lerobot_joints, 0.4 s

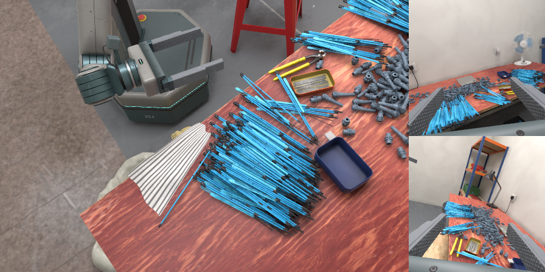R joints -8 33 73 110 109 -90 128, 389 -589 266, 87 49 -8, 50 -85 16, 118. L joints 31 29 -9 117 -91 61 -27, 618 101 306, 39 -92 -7, -92 -40 0, 128. Torso joints 585. Camera 500 -1141 913, -13 45 -88, 99 10 -9
{"right_j1.pos": -8.3, "right_j2.pos": 33.5, "right_j3.pos": 72.6, "right_j4.pos": 110.2, "right_j5.pos": 109.1, "right_j6.pos": -89.5, "right_j7.pos": 128.0, "right_grip.pos": 92, "left_j1.pos": 31.0, "left_j2.pos": 28.5, "left_j3.pos": -8.7, "left_j4.pos": 117.2, "left_j5.pos": -91.2, "left_j6.pos": 61.0, "left_j7.pos": -27.2, "left_grip.pos": 100, "t1.pos": 584.9}

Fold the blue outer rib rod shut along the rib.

{"right_j1.pos": -10.0, "right_j2.pos": 36.8, "right_j3.pos": 73.8, "right_j4.pos": 109.9, "right_j5.pos": 103.5, "right_j6.pos": -93.9, "right_j7.pos": 107.0, "right_grip.pos": 79, "left_j1.pos": 30.9, "left_j2.pos": 28.5, "left_j3.pos": -8.6, "left_j4.pos": 117.3, "left_j5.pos": -91.2, "left_j6.pos": 61.0, "left_j7.pos": -27.2, "left_grip.pos": 100, "t1.pos": 584.9}
